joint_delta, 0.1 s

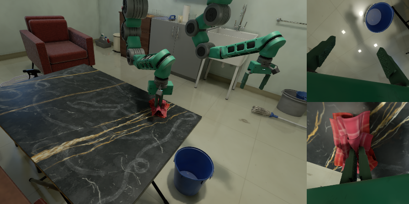R joints -19 -25 55 83 121 147 136, 384 -102 757, 0 0 -100, 7 -100 0, 7. L joints 35 -54 86 85 106 163 72, 279 428 849, 0 0 -100, 0 -100 0, 104. Torso joints 178. Base. Camera 1068 -214 1244, -83 11 -55, 7 99 9

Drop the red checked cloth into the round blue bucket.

R458501559470441574480497 B500500500
